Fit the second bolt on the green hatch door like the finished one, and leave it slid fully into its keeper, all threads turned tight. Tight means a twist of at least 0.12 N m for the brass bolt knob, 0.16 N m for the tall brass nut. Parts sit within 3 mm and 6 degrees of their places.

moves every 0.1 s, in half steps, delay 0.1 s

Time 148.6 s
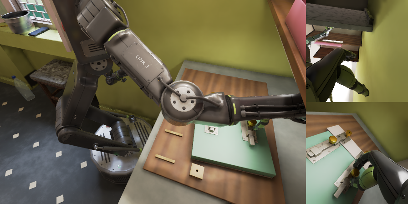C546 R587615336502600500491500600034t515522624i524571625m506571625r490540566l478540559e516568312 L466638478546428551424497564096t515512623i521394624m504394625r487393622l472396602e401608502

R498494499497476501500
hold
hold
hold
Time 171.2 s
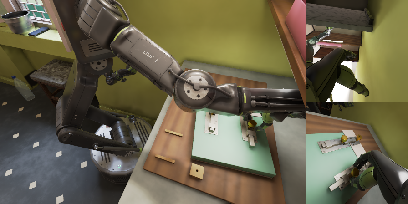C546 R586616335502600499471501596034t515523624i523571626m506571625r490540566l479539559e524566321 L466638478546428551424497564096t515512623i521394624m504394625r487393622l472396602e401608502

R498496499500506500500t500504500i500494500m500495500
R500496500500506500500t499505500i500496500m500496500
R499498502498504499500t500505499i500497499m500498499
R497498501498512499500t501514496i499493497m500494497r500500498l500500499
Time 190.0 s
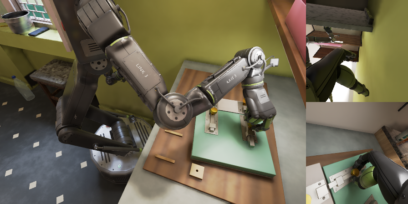C546 R586616335502600502539501408020t512530623i524564625m506564625r490543555l478542551e511581318 L467638478546428551424497564096t515512623i521394624m504394625r487393622l472396602e401608502

R497500501500472500500t500494500i500506500m500507500r500499502l500499501
R499498502500432500500t502494500i500507500r500496503l501497503
R498496499500404500500t503496501i500503501m500503500r500499505l500499504e446434416
R497496498502394501500r500499504l500499503
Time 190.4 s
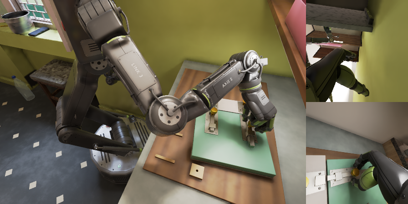C546 R586616335501600501569500428033t512524624i524571625m506571625r490541558l478540553e507578311 L467638478546428551424497564096t515512623i521394624m504394625r487393622l472396602e401608502

R497496501502392501500r500500506l500501504
R499496502503392499500t501500500r500499505l501499504
R502496504501406498500r500500504l501499504e487402470
R504494505501424498500t501500500
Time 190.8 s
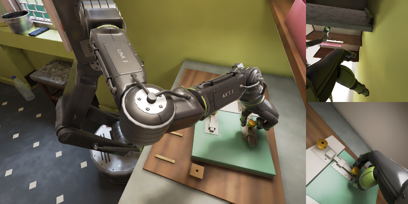C546 R585616335500600501600500499034t514523624i524571626m506571625r490540565l478539558e497556296 L466638478546428551424497565096t515512623i521394624m504394625r487393622l472396602e401608502

R503496502501436498500i500501500
R503496499501440498500
R504496498501440498500
R502496501500440500500
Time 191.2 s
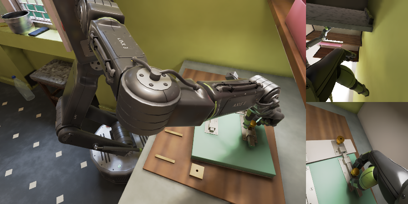C546 R586615335501600500589499546034t515522624i524571626m506571625r490540566l479539559e498546295 L466638478546428551424497564096t515512623i521394624m504394625r487393622l472396602e401608502

R499498504500438500500
R499500502500428500500
R499500502500414500500
R501498503500404500500
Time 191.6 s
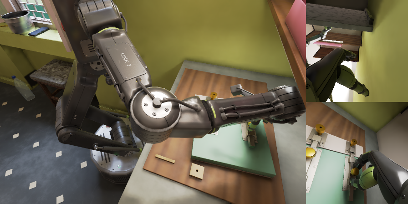C546 R586616334501600500555500584034t515522624i524572626m506571625r490540566l479539559e501561299 L466638478546428551424497564096t515512623i521394624m504394625r487393622l472396602e401608502

R502498504498400499500
R501498503497400501500
R499498502497396501500
R499496502497408501500
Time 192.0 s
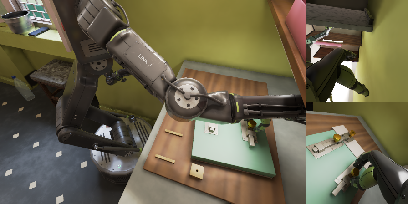C546 R587617335502600500482501598034t515522624i524572626m506571625r490540566l479539559e518568315 L467638478546428551424497564096t515512623i521394624m504394625r487393622l472396602e401608502

R499494502497448501500
R497496498497484501500
hold
R497498498
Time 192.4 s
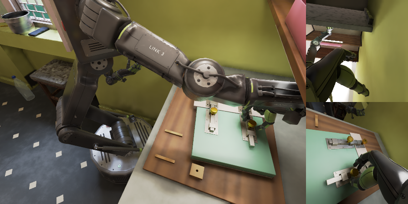C546 R587616335502600500450501587034t515522624i524572626m506571625r490540566l479539559e529563327 L467638479546428551424497564096t515512623i521394624m504394625r487393622l472396602e401608502

Rt500508500i500491500m500492500
Rt500512500i500488500m500488500
Rt500503500i499498500m500499500
Rt501514496i499494498m500495498r500500499l500500499
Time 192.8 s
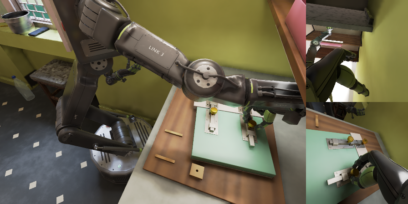C546 R587616335502600499451502587020t515529625i524564626m506564626r490540566l479539559e529563327 L467638478546428551424497564096t515512623i521394624m504394625r487393622l472396602e401608502

Rt503529488i497486494m500488494r500500497l501500497
Rt505540480i497479491m499481491
R499496502500504500500t505537481r500500497l501501497
R497496501500518500500t505538481i497478492m499481491r500500497l501501497
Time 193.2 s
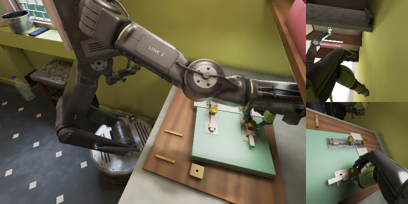C546 R587617335502600499451502587016t515532623i524564625m505563624r490540563l479539557e529563327 L467638478546428551424497564096t515512623i521394624m504394625r487393622l472396602e401608502

R497496501500532500500
R497496498500538500500t506536482m501482492r500500497l500500498
R497498498501538498500t507535483i496480492m501484492l500500498
R498498499501538498500t508532485i495482492m501485493r500501497l500500498
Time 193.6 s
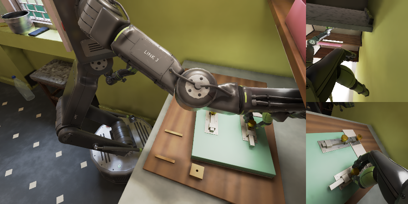C546 R587616335501600499473501596015t512533623i526562625m505563624r490540560l479540554e524566322 L467638478546428551424497564096t515512623i521394624m504394625r487393622l472396602e401608502

R497496501500534500500t509529488i495484494m500486494l500501498e468502465
R499496502500520500500t510527489i496486495m501487494r500501498
Rt511526490r500501498l500501499
Rt512525490i497487495m500488495l500501499
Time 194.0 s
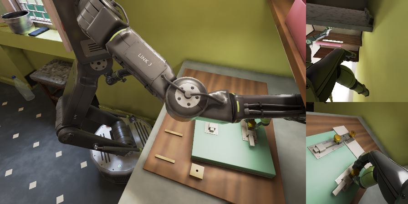C546 R586616335501600500492500600015t510533623i525562625m506563624r490541557l479541551e518567315 L466638478546428551424497564096t515512623i521394624m504394625r487393622l472396602e401608502

Rr499501499
Rt512524490r499502499
Rt512525490
R499496502498502499500t513526490i496486495m500487495r500501500
Rt513527489i496485494m500487494
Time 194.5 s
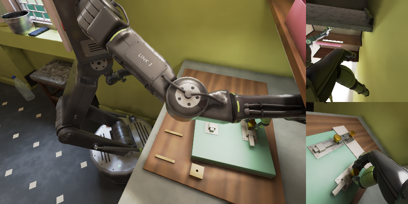C546 R587616335501600500492500600015t511532623i525562625m505563624r490543556l478542551e518567315 L467638478546428551424497564096t515512623i521394624m504394625r487393622l472396602e401608502

hold
hold
R499498502500498500500t509518494i498490497m500492497
R499498502500496500500t502504499i499498499m500498499
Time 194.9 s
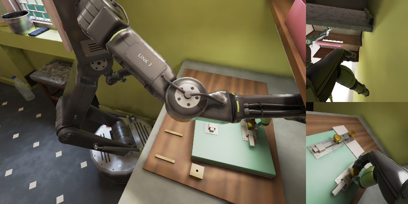C546 R587616335502600499492501600016t511532623i524562625m505563624r490543556l478542551e518567315 L467638478546428551424497564096t515512623i521394624m504394625r487393622l472396602e401608502

R499496502500496500500t500499500i500502500m500502500
R499498502500492500500t500497500i500504500m500504500
R499498502498468499500t501493500i500506500m500507500r500499501l500500501
R499498502498446499500t503491500i499508500m501509500r500498503l500499504
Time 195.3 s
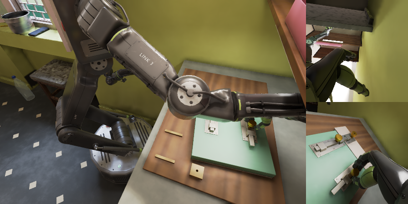C546 R587616334502600499484501599022t511529624i525566625m505566624r490543556l478542551e520567316 L466638478546428551424497564096t515512623i521394624m504394625r487393622l472396602e401608502

R499496504500460500500t503494500i499504500m501505500r500497504l501497504
Rm501501501r500499506l500499504
Rt501500501r500499504l500500502
Rl500500502
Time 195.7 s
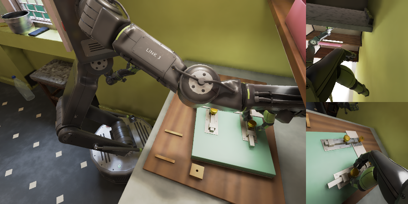C546 R587616335502600499462501592035t514522624i524571625m506572625r490541562l478540555e526565323 L467638479546428551424497564096t515512623i521394624m504394625r487393622l472396602e401608502

Rr500500502
Rr500500502l501500502
Rt501512500i500489500m500488500r500500503l501500503
hold
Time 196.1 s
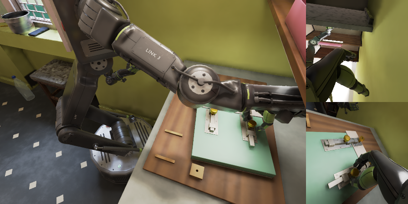C546 R587616335502600499462501592033t514522625i524571625m506571625r490540564l478540557e526565323 L467638478546428551424497564096t515512623i521394624m504394625r487393622l472396602e401608502

Rt501505499i500499500m500498499
Rt502517494i499494497m500494496r500500498l500500499
Rt503531487i498487495m499487493r500500497l500500497
Rt504538482i497481493m499482492r500500497l501500497
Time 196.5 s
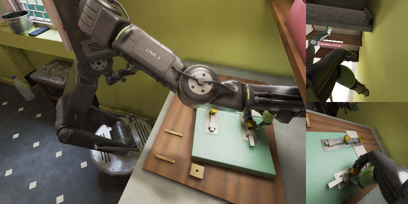C546 R587616335502600499462502593018t515531624i524565625m506564625r490540565l479539559e526565323 L467638478546428551424497564096t515512623i521394624m504394625r487393622l472396602e401608502

R499496502500508500500t505537481i497480492m499482491r500500497
R499496502500522500500t505538481i496479492m500481491r500500497l501501498
R497496501500534500500l500500498
R497496501500538500500t506537481r500500497l500500498
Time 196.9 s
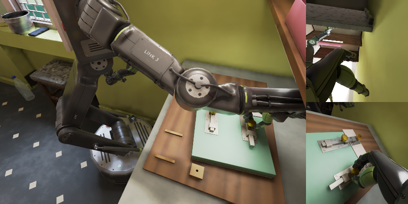C546 R587616335502600499473501596016t514533624i524564625m506563624r490540561l479540555e524566321 L467638478546428551424497564096t515512623i521394624m504394625r487393622l472396602e401608502

R498496499500538500500t507536482i497481493m498482492l500500498
R498496499500538500500t509534484i497483494m498483492r500501497l500501498
R500496500498530499500t511532485i497485494l500501498
R502496501499516497500t513530487i497486495m499483493l500501498
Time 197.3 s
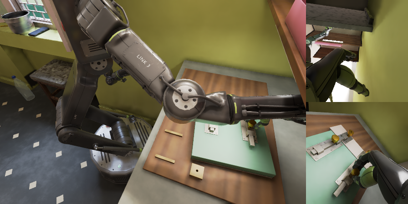C546 R586616335501600499500501600015t508533623i524562625m506564625r490541558l479540553e517568314 L466638478546428551424497564096t515512623i521394624m504394625r487393622l472396602e401608502

R502496501t513529487i498487495m499484493r500501499
Rt513528488l500501499
Rt513528489m500486494r499501499
R499496502500502500500t513527489i496488496r499501499
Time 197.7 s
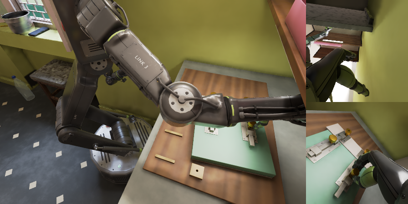C546 R587616334502600499504500600015t510533623i525562625m505563625r490542557l478542551e515568312 L467638478546428551424497564096t515512623i521394624m504394625r487393622l472396602e401608502

R499496502500504500500m500487494r500501499
Rt514526490r500501499
R499498502498506499500
hold
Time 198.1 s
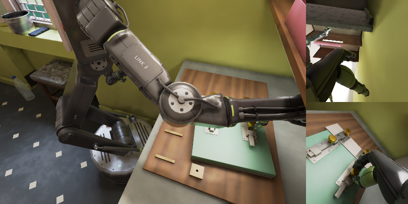C546 R587616335502600500506500600016t510532624i524563625m505563625r490543556l478542551e515568312 L466638478546428551424497564096t515512623i521394624m504394625r487393622l472396602e401608502

R499496502500506500500
R500496500500506500500
R500498500500506500500t514527489i497486495m500488495
R499496502500506500500
